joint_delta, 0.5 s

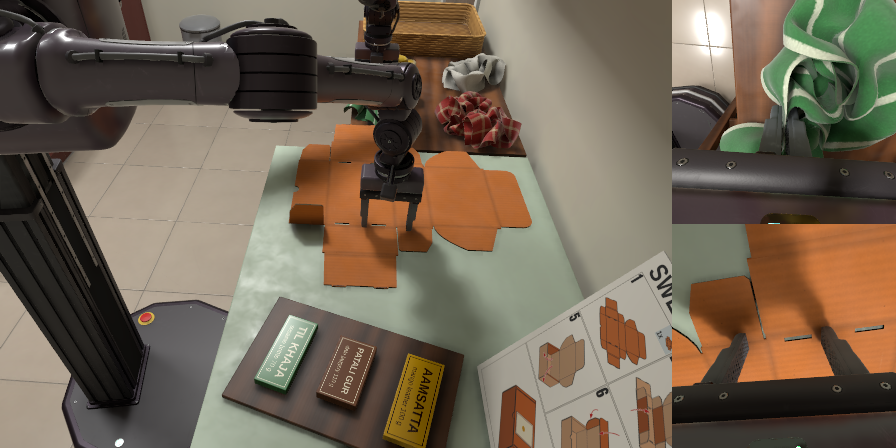R joints 92 9 -119 64 -63 14 70, 565 -68 15, 0 2 -100, -98 21 0, 76. L joints 88 26 -133 26 -65 38 -1, 624 430 37, 0 -2 -100, 98 -18 0, 4. Torso joints 731. Base. Camera 380 -739 641, 9 73 -68, 99 -11 1

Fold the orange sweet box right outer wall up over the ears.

R485496489490507489500499 L491483461462509539501496 T499 B500500500
